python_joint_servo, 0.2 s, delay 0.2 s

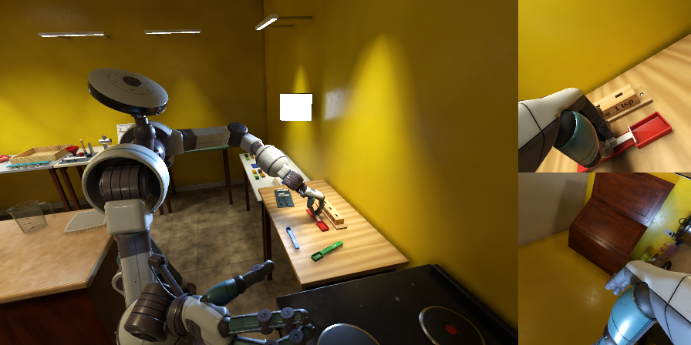R joints 10 16 70 135 52 -47 67, 376 -685 475, 98 12 16, 8 -97 22, 119, tips 21 -14 152, 30 130 154, 6 130 155. L joints 99 31 -111 89 -140 57 -92, 820 99 46, 6 2 -100, -99 -11 -6, 1, tips 22 -47 153, 34 -68 155, 13 -69 154. Torso joints 539. Base. Camera 296 -957 818, 18 89 -41, 97 -22 -5
right.servo_j([0.176, 0.280, 1.219, 2.353, 0.901, -0.818, 1.164])
right.gripper.move(0.119)
right.move_thumb(0.021, -0.014, 0.152)
right.move_index(0.030, 0.130, 0.154)
right.move_middle(0.006, 0.130, 0.155)
left.servo_j([1.723, 0.547, -1.942, 1.554, -2.435, 0.995, -1.600])
left.gripper.move(0.001)
left.move_thumb(0.022, -0.047, 0.153)
left.move_index(0.034, -0.068, 0.155)
left.move_middle(0.013, -0.069, 0.154)
torso.move(0.539)
base.move(0.000, 0.000, 0.000)

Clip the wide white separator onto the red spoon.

right.servo_j([0.174, 0.279, 1.218, 2.352, 0.901, -0.817, 1.161])
left.servo_j([1.727, 0.548, -1.941, 1.556, -2.428, 0.998, -1.605])
left.gripper.move(0.000)
left.move_thumb(0.027, -0.085, 0.134)
left.move_index(0.029, -0.048, 0.146)
left.move_middle(0.008, -0.051, 0.144)
